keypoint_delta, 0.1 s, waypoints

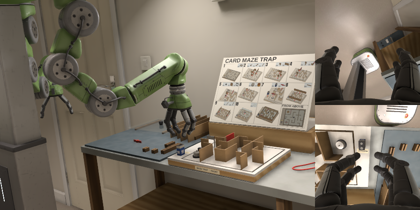R 53 356 1331, -1 100 1, -77 -1 63, 31, tips 18 -24 147, 18 24 146, -18 23 146, -18 -24 146. L -557 325 1834, 0 100 0, 97 0 23, 126, tips 18 74 147, 18 -74 147, -18 -74 147, -18 74 147. Base. Camera 462, -2 18 98, 99 10 0

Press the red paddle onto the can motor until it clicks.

R493496537506500499495500501i500500500m500500500r500501499 L499500501 B501500500
